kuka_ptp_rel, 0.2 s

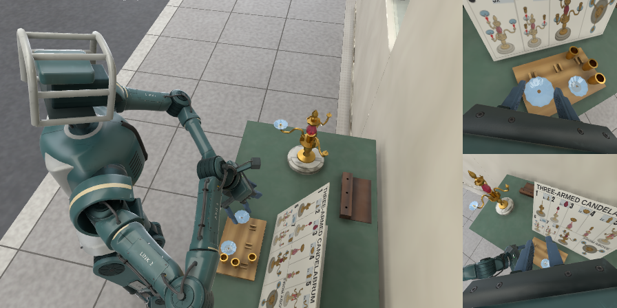R joints 93 66 -75 133 72 -82 -120, 441 -220 373, 59 10 -80, 14 -99 -2, 25. L joints 61 16 -98 90 -135 37 25, 438 -110 67, 28 -59 -76, -90 -43 0, 57. Torso joints 487. Base. Camera 205 -796 1254, 18 63 -76, 95 -30 -2

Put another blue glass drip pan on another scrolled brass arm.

R: PTP_REL {A1 -0.03, A2 0.10, A3 0.01, A4 0.01, A5 0.01, A6 0.07, A7 -0.07}
L: PTP_REL {A1 1.37, A2 5.70, A3 3.08, A4 7.39, A5 -1.65, A6 5.07, A7 4.52}
L: GRIP(47.8)
